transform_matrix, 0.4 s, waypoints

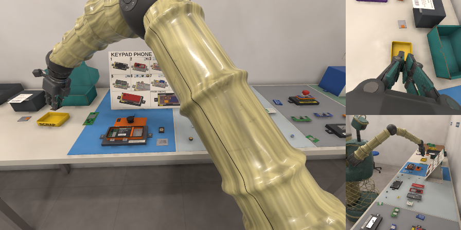R 895 289 111, 33 47 -82, 81 -59 -1, 8. Base. Camera 135 -26 469, 80 -24 -56, -29 -96 0
matrix: 0.482 0.810 0.333 0.895 0.660 -0.586 0.470 0.289 0.576 -0.007 -0.817 0.111; gripper: 0.008
base: 0.000 0.000 0.000

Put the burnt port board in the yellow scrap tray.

matrix: 0.520 0.770 0.371 0.926 0.625 -0.638 0.450 0.339 0.583 -0.002 -0.813 0.092; gripper: 0.005
